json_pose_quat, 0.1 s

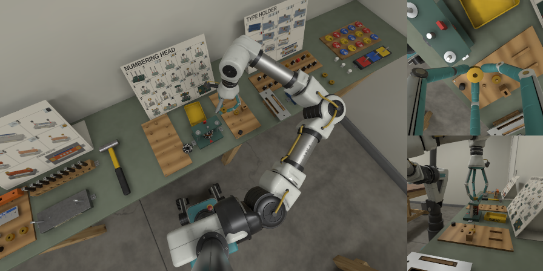R 487 -256 151, 0 1 -100, 53 -85 -1, 24, tips 0 -18 199, 16 9 200, -16 10 199. Camera 142 -28 868, 34 -12 -93, -35 -94 0
{"arm": {"position": [0.487, -0.256, 0.151], "rotation": [0.004, -0.962, -0.273, 0.001], "gripper": 0.024, "thumb": [0.000, -0.018, 0.199], "index": [0.016, 0.009, 0.200], "middle": [-0.016, 0.010, 0.199]}}

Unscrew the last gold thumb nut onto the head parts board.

{"arm": {"position": [0.502, -0.299, 0.120], "rotation": [0.000, -0.969, -0.248, -0.002], "gripper": 0.009, "thumb": [0.000, -0.010, 0.197], "index": [0.005, 0.003, 0.196], "middle": [-0.007, 0.005, 0.196]}}
